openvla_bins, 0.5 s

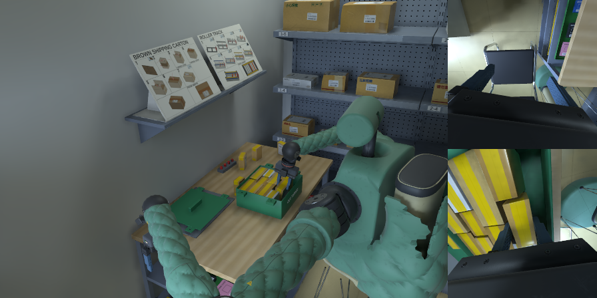R 304 184 1849, -9 85 52, 84 35 -41, 43. L -207 378 1252, 6 90 44, 69 -35 63, 110. Base. Camera 1103, -5 -90 -44

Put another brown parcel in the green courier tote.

128 137 133 129 128 129 135 128 128 128 128 128 128 255 128 128 128
